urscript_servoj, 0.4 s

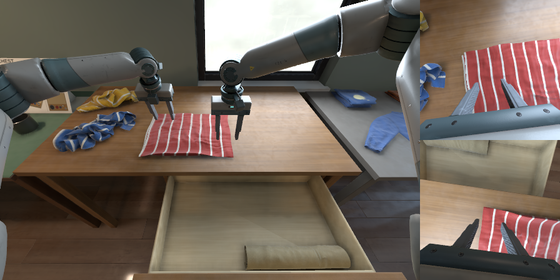R joints 117 18 -123 100 -67 64 70, 591 -65 894, 0 -1 -100, 0 100 -1, 64. L joints 98 36 -98 93 85 -79 -123, 714 210 897, 24 0 -97, -1 -100 0, 64. Torso joints 603. Base. Head 0 45. Camera 138 4 1330, 70 0 -71, 0 -100 0
servoj([2.0420, 0.3141, -2.1419, 1.7511, -1.1656, 1.1217, 1.2139]) # right
rq_move(128) # right
servoj([1.7187, 0.6367, -1.7070, 1.6256, 1.4770, -1.3787, -2.1434]) # left
rq_move(128) # left
set_torso([0.603])
set_base([0.000, 0.000, 0.0000])
set_head([0.0012, 0.7869])

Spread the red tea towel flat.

servoj([2.0469, 0.3252, -2.1436, 1.7651, -1.1695, 1.1170, 1.2171]) # right
servoj([1.7235, 0.6323, -1.7069, 1.6347, 1.4750, -1.3838, -2.1313]) # left
set_base([0.021, 0.040, -0.0042])
set_head([0.0011, 0.7844])
